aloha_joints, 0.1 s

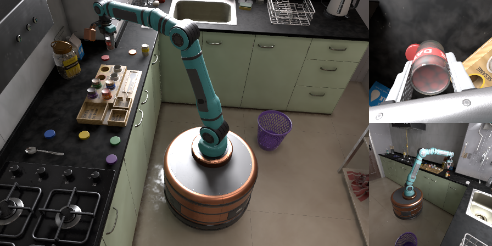R joints -64 17 79 0 83 -84, 398 698 947, 0 0 -100, -53 -85 0, 45. Base. Camera -1121 21 1953, 68 9 -73, 15 -99 2
[-1.123, 0.305, 1.382, -0.003, 1.451, -1.462, 0.41, 0.000, 0.000, 0.000]

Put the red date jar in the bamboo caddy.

[-1.198, 0.214, 1.494, -0.003, 1.432, -1.286, 0.40, 0.000, 0.000, 0.000]
